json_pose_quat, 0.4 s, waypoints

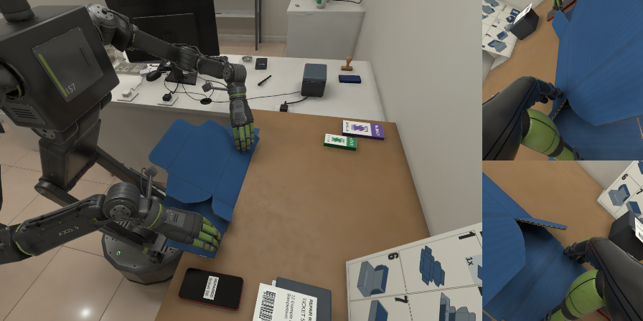R 484 -253 15, 3 6 -100, 98 17 4, 96, tips 15 -12 123, 21 106 124, 4 106 125, -12 107 122, -28 104 102. L 510 126 41, 2 -4 -100, -36 93 -4, 96, tips 15 12 123, 21 -100 126, 4 -106 126, -13 -107 121, -28 -104 102. Base. Camera 708 -509 609, -20 67 -72, 97 24 -6
{"right": {"position": [0.484, -0.253, 0.015], "rotation": [0.006, -0.644, -0.764, -0.033], "gripper": 0.096, "thumb": [0.015, -0.012, 0.123], "index": [0.021, 0.106, 0.124], "middle": [0.004, 0.106, 0.125], "ring": [-0.012, 0.107, 0.122], "little": [-0.028, 0.104, 0.102]}, "left": {"position": [0.510, 0.126, 0.041], "rotation": [0.006, -0.185, 0.983, -0.020], "gripper": 0.096, "thumb": [0.015, 0.012, 0.123], "index": [0.021, -0.100, 0.126], "middle": [0.004, -0.106, 0.126], "ring": [-0.013, -0.107, 0.121], "little": [-0.028, -0.104, 0.102]}, "base": [0.000, 0.000, 0.000]}

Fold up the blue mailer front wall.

{"right": {"position": [0.478, -0.253, -0.006], "rotation": [0.024, -0.647, -0.762, -0.021], "gripper": 0.088, "thumb": [0.017, 0.005, 0.127], "middle": [0.004, 0.086, 0.128], "ring": [-0.013, 0.107, 0.122]}, "left": {"position": [0.507, 0.126, 0.027], "rotation": [-0.001, -0.179, 0.984, 0.002], "index": [0.024, -0.093, 0.127], "ring": [-0.013, -0.107, 0.122]}}
